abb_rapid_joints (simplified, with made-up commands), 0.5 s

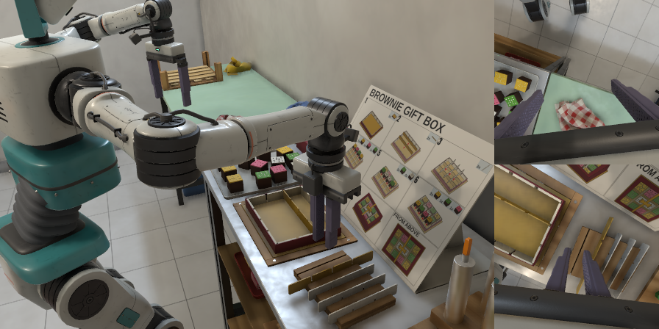R joints 81 105 -88 99 -89 82 2, 282 -595 73, 0 0 -100, -14 -99 0, 23. L joints 95 23 -78 97 -84 103 -105, 435 67 196, 0 0 -100, 0 100 0, 128. Torso joints 335. Base. Camera -307 -999 620, 62 64 -47, 69 -72 -8
T_ROB_R: MoveAbsJ [81.0,105.3,-88.5,99.5,-88.6,82.5,2.1], v10, fine, tool0;
T_ROB_R: g_MoveTo 23.2;
T_ROB_L: MoveAbsJ [94.6,23.1,-78.4,97.3,-84.0,102.6,-104.7], v10, fine, tool0;
T_ROB_L: g_MoveTo 128.0;
Set_torso [335.1];
Set_base [0.0,0.0,0.0];

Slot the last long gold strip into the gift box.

T_ROB_R: MoveAbsJ [82.3,107.9,-91.3,95.1,-88.5,81.2,7.6], v100, fine, tool0;
